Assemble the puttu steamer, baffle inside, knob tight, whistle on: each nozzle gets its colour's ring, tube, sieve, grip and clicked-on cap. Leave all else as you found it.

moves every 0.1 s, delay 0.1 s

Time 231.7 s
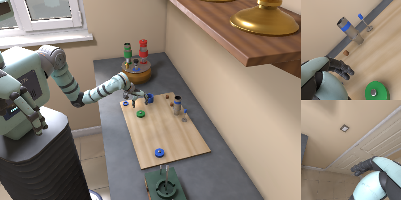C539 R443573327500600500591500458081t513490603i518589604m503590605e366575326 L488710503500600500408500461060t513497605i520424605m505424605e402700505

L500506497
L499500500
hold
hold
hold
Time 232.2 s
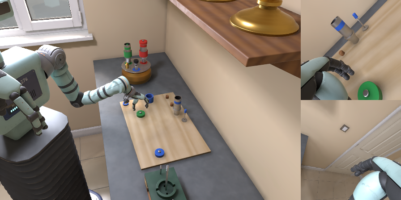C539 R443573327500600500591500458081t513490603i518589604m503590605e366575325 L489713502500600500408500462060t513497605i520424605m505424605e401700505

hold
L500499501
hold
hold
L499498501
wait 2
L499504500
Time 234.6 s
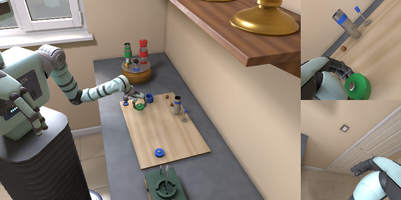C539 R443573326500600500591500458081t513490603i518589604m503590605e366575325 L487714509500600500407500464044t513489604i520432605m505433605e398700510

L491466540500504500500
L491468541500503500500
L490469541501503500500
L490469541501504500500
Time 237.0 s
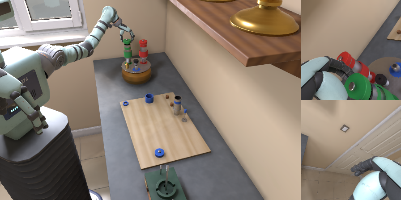C539 R443573327500600500591500458081t513490603i518589604m503590605e366576326 L464660612500600499400500495044t513489604i521432605m506433605e407651560

hold
hold
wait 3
L498498498
hold
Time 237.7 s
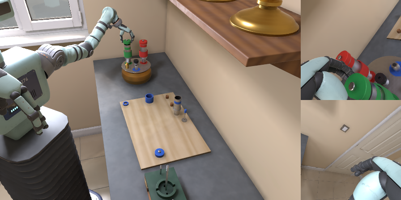C539 R443573327500600500591500458081t513490603i518589604m503590605e366575326 L464661612500600500400500495044t513489604i521432605m506433605e407652560

Lt502486498i498508499m500507499
hold
hold
L498499498503500496500
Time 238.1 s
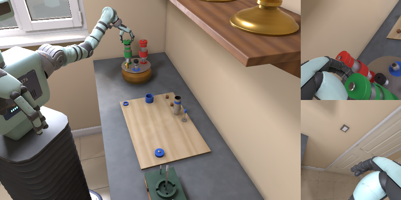C539 R443573327500600500591500458081t513490603i518589604m503590605e366575326 L464661611500600500400500495044t514489604i520432605m506433605e407652560

L496500497507500492500
L494502497508500490500
L495503497507500491500
L498502499504500495500
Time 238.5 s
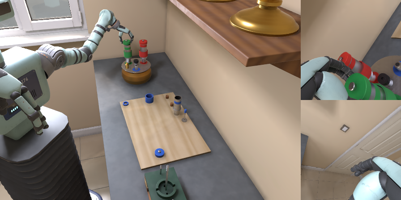C539 R444573327500600500591500458081t513490603i518589604m503590605e366575326 L463662611510599508401511495044t514489604i520432605m506433605e404660557

L502500501501500498500
L503499502
L502499502
L501500502498500503500t500485498i500507500
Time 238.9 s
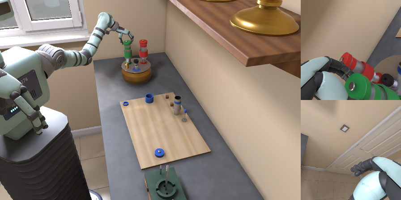C539 R443573327500600500591500458081t513490603i518589604m503590605e366575326 L464663611515598512401515496044t514489604i520432605m506433605e404662556

L501501501495500506500
L500501500494500508500
L499501500494500508500
L498501499495500506500
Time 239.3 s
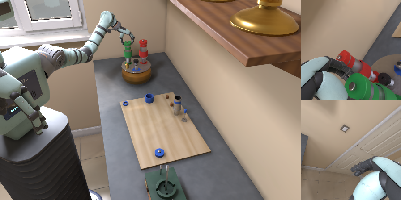C539 R443573327500600500591500458081t513490603i518589604m503590605e366575326 L465664612507600505400507495044t514489604i520432605m506433605e406658558

L498501498497500504500
L498500499499500502500
hold
L498498499500500500500
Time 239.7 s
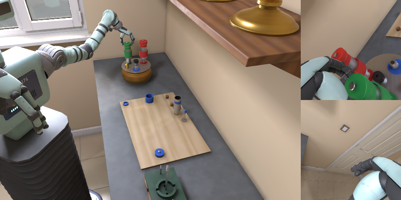C539 R444573327500600500591500458081t513490603i518589604m503590605e366575326 L464665612500600500400500495044t514489604i520432606m506433605e407654559

hold
Lt500481497i499510499m499509498
L499499499499500500500t501468491i498517497m499516496
L499501499t503457484i498523495m499521493
L499502499
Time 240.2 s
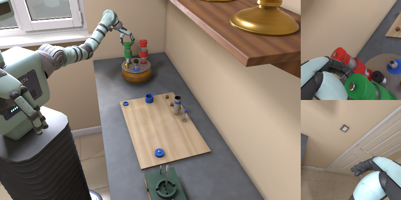C539 R443573327500600500591500458081t513490603i518589604m503590605e366575326 L464666611500600499400500495043t512488604i520433605m505434605e407654559

L499503499t505457483i498524494m500523492
L498506499
L498509500
L499511501
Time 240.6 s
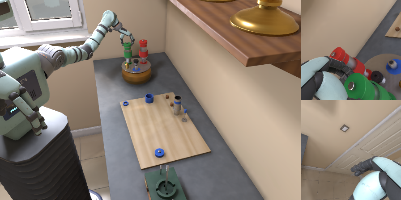C539 R443573326500600500591500458081t513490603i518589604m503590605e366575326 L464666611500600499400500495042t512488604i521433605m505434605e406655559

L500513501
L499513501
L499513502
L500509502
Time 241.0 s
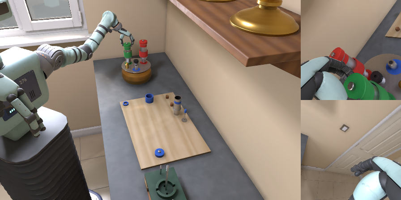C539 R443573326500600500591500458081t513490603i518589604m503590605e366575326 L464667611501600500400501495042t511488604i521433605m505434605e406655558

L500504502e503501499
L499499502e503499499
L499495502
L499494500
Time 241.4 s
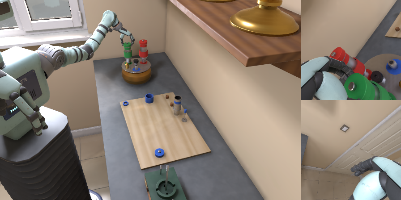C539 R444573327500600500591500458081t513490603i518589604m503590605e366575325 L464666611500600499400500495042t511488604i521433605m506434605e407655558

hold
hold
hold
L498498499
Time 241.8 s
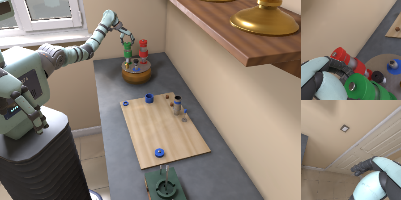C539 R443573327500600500591500458081t513490603i518589604m503590605e366575325 L464666611500600499400500495042t511488604i521433605m506434605e407654559

L499500500t504465490i498518497m499517495
Lt501488499i499506500m500506499
Lt500501500i500499500m500499500
Lt500501500i500499500
